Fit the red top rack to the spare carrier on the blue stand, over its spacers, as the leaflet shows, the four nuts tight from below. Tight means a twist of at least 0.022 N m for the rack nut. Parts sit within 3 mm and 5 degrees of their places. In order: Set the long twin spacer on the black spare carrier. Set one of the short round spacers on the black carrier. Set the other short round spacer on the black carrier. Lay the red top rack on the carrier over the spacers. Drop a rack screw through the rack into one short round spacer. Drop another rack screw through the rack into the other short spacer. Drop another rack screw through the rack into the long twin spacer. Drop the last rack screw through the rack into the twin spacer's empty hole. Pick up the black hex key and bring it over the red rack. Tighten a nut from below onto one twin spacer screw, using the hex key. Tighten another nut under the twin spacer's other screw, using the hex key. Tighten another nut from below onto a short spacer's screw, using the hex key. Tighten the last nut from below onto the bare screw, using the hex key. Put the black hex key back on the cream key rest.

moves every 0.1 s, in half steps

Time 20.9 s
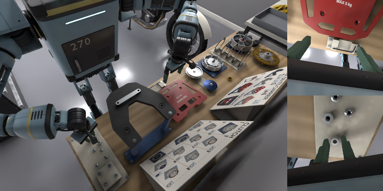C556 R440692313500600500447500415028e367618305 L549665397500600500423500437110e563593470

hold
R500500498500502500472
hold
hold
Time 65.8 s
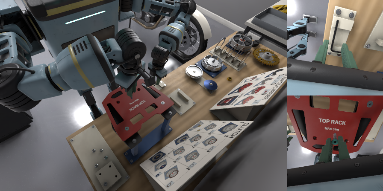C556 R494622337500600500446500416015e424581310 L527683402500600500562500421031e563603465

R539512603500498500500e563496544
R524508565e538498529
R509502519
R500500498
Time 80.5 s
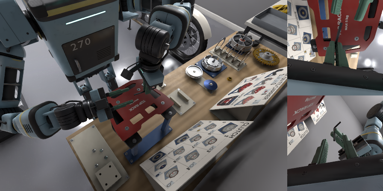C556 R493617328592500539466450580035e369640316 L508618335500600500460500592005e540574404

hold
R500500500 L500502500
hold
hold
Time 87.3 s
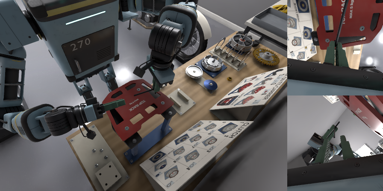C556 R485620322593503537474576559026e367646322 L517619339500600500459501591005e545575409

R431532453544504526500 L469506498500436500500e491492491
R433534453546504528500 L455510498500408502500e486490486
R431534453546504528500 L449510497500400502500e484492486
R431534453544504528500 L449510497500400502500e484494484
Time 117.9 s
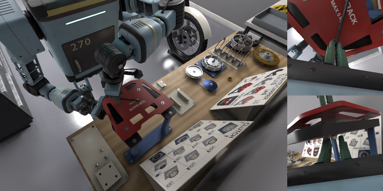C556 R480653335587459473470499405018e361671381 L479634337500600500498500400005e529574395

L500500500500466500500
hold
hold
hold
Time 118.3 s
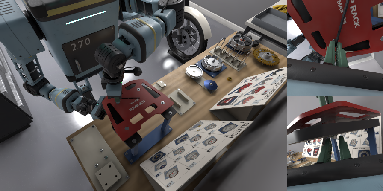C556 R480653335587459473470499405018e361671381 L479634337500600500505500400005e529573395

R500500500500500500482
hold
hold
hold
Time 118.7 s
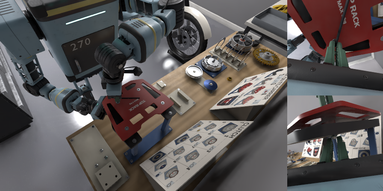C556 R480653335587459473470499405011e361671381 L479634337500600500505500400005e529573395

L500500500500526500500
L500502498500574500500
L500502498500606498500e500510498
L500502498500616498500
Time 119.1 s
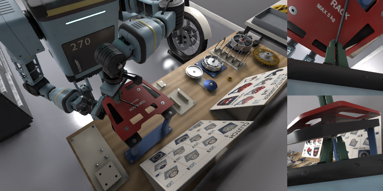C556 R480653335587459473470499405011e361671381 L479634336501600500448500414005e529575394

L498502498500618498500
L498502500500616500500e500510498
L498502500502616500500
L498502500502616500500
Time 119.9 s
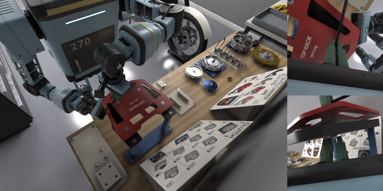C556 R480653335587459473470499405011e361671381 L479634336500600499427501569005e530579394

L500502502502618498500e500506500
L500502502500618498500
R500500500 L500502502500616500500
L500502502502616500500e502506500
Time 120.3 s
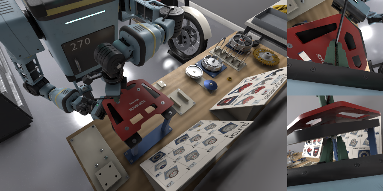C556 R480653335587459473470499405011e361670381 L479634337500600500509500600005e530582394

L500502500500616498500
L500502500498618498500
L502502500500616500500e502504502
L502502500500612500500
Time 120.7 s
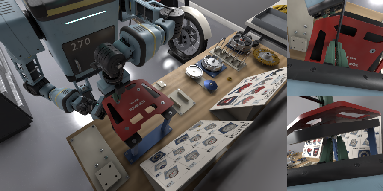C556 R480652335587459473470499405011e361671381 L479634337500600500582500557005e530583394

L502502500500612498500
L500502500500612498500
R500498500500494500500 L500502500500612500500e500502500
R500498502500478500500 L500502500500612500500
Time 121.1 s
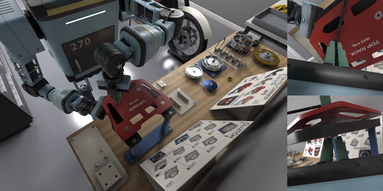C556 R480653335588459477474499403011e361670379 L479634337501600500597500475005e530584394

R501498504500466498500 L500502498500596500500
R501498504500460498500 L500502498500556500500
R501498504500460500500
R501498506498460500500
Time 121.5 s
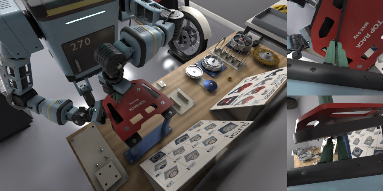C556 R480652335591459503503499400011e356665357 L479634337501600500582500443005e530584394

R501498506498460500500
R501498506500460500500
R501498506500462500500
R501498506500464498500
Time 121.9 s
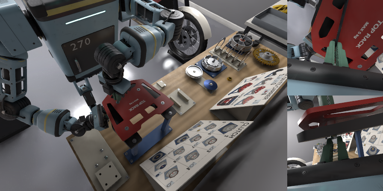C556 R480652336587459529531499405012e359658339 L479634337501600500582500443005e530584394

R501498506500464498500
R501498506498468500500
R501498506498472500500
R501498506500478500500
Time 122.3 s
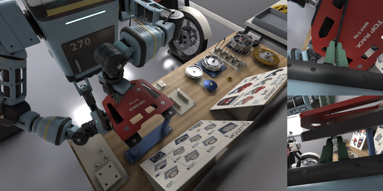C556 R479652336578459547551499414012e365653330 L479634337501600500582500443005e530584394

R503498506500484500500
hold
hold
R503498506498498498514 L500496500500470500500
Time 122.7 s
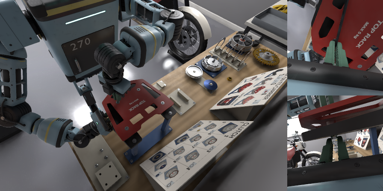C556 R479652336576459551555499417013e367652328 L479634337501600500584500445005e530584394

R501500504498498500500 L498490500498438500500e500488502
R490514489490504512500 L500488500498422500500e500484502
R478528475479510519500 L500486500498418502500e500486502
R476532459464522517500 L500484500500416500500e498488500
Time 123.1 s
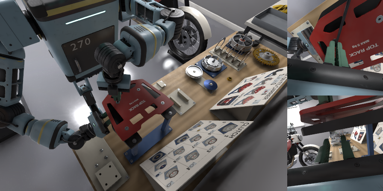C556 R476656332582473551552494415027e363649326 L479634337500600500600500501005e531583394

R482528446449536511500 L498482500500422500500e496486499
R481528440438540507500 L498474500500452500500
R480528442432536502500 L500468502500476500500
R479528451425528497500 L507474507500454500500
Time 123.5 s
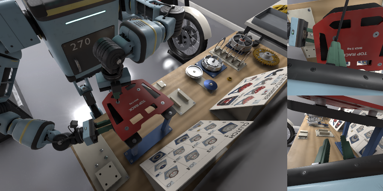C556 R472662319594496534528452417027e352643325 L479629337500600499593500537000e530580394

R480530456419520496500 L516494514502416500500
R485524468433512496500 L516504512502424502500
L507502505500464500500e507494507
R500502498494500499500
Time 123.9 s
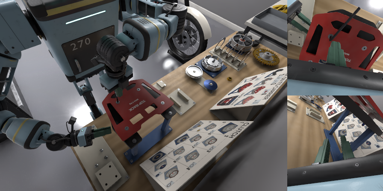C556 R470666314596506527522424439027e348642326 L482629339501600500569500572000e532579396

R500498500500500500500 L498500500500500500500
hold
hold
R490512489459498496500 L497502496500522500522
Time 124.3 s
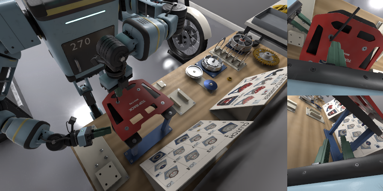C556 R469666314596506527521422442027e348642326 L481629339500600500571500570000e532579396

R481524480416494490500 L493504493500542500500
R477530477402492490500 L491506491500548500500
R478530477402490490500 L491506491500546500500
R478528475402486490500 L493510495500538500500
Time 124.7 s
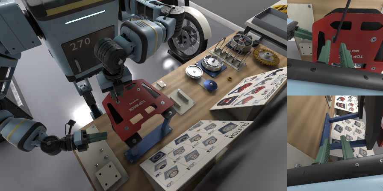C556 R464672309595519525516402513027e346642328 L479631337500600500591500541022e531581394

R478528477404484492500 L497514496500526500500
R478526477404482492500 L500518498500512500500
R478528477404478494500 L500520500
R478528477406476493500
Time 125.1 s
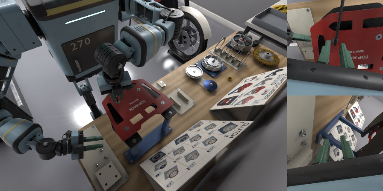C556 R459678303593531521504437577027e344643330 L479635337500600500594500534022e530584394

R476528475406472493500 L500504500
R476528475406470495500
R480524477413470496500
R488516488445480500500
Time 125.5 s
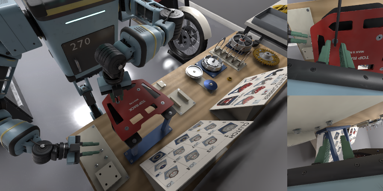C556 R455684298589542518482497598027e344644331 L479635337500600500594500534022e530584394

R495506497482494501500
hold
hold
hold
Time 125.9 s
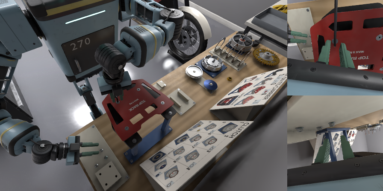C556 R454684298589542517481500598027e343643331 L479635337500600500594500534022e530584394

hold
hold
hold
hold
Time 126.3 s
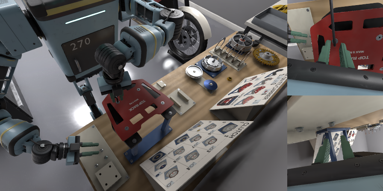C556 R454684298589542517481500598027e343643331 L479635337500600500594500534022e530584394

hold
hold
hold
L500500500495482497500e500490502
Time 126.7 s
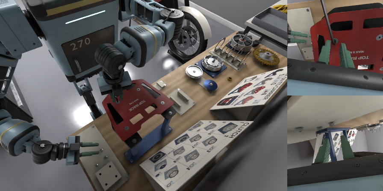C556 R454684298589542517481500598027e343643331 L479635337500600500593500536022e530584394

L498500500493466495500
L498500502491460495500
L498502502491458495500
L498498502491458493500
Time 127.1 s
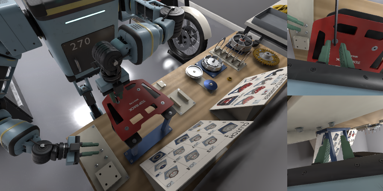C556 R454684298589542517481500598027e343643331 L479635337506600494578500563022e530582394

L498498502491462493500
L498500500495476497500
L500500500500492500478
L500500500500500500500
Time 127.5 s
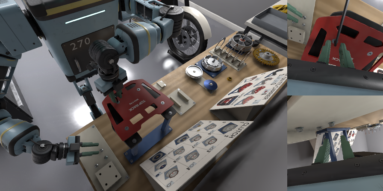C556 R454684298589542517481500598027e343643331 L479635337509599492568500574014e530581394

hold
hold
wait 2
L500496500
L500492500
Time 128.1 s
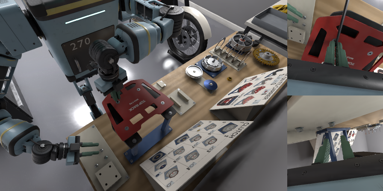C556 R454684298589542517481500598027e343643331 L479634337509599492568500573005e530581394

L498486502
L498482502500496500500e500484502
L503478504498480502500e503482504
L509474505497460505500e507484507
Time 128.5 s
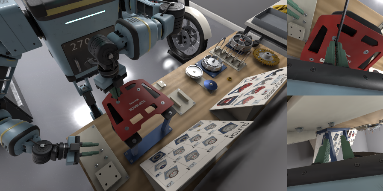C556 R454684298589542517481500598027e343643331 L479630338509599492560501580005e530578394

L516482510497432508500e512490512
L520494515495408511500e518496516
L523496517495396511500e521498517
L521498517495394511500e520500515
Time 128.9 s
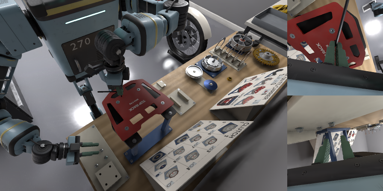C556 R454684298589542517481500598027e343643331 L483628341507600494494507600005e534577398

L520496515495392509500e519496518
L522500515497390508500e519496518
L522498515497392508500e519496520
L522500515497392508500e519498520
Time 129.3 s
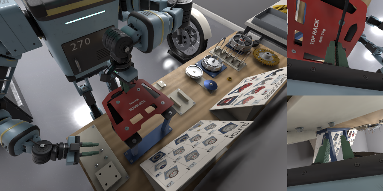C556 R454684298589542517481500598027e343643331 L488628344505600495422507562005e538576401

L522496515497392508500e519494521
L521498517497392508500e519496521
L523498517499390506500e517496522
L522498515499390506500e517492520
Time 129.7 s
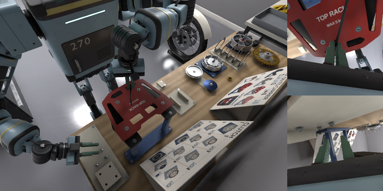C556 R454684298589542517481500598027e343643331 L493627348504600497401503483005e542575406

L520498515499392506500e517492522
L523500517501392506500e517494522
L522494515501392504500e513488522
L522500515501390504500e515492522
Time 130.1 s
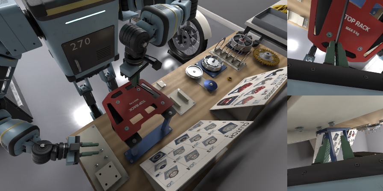C556 R454684298589542517481500598027e343643331 L498627352502600499446500416005e545573411

L522498515501392504500e516490524
L520498515501400504500e513490522
L512498510500436502500
hold
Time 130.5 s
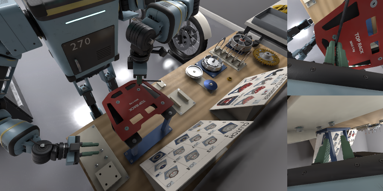C556 R454684298589542517481500598027e343643331 L501626354500600500503500400005e548571415

L500500500
L500500498500500500500
R502502500 L500500498500502500500
R510518503500498500500 L500510500500520500500
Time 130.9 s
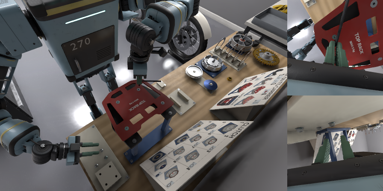C556 R455685298589542517481500598027e343644331 L501627354500600500500500400005e548571415

R517534504 L498520500500542500500
R512536502500498500500 L498524500500550500500
R506528501 L498522498500546500500
R502516500 L498520500500528500500
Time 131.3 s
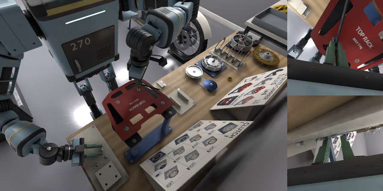C556 R457692299589542518480500598027e348648332 L501632354500600500467500406005e548575414

L498516500
L500512500
R498500500500500500474 L500510500500500500500
hold
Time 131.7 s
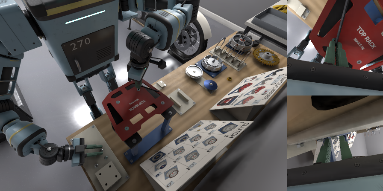C556 R457692299589542518480500598014e348648333 L501634354500600500465500406005e549577414

R500500500
hold
R500494498
R500470498
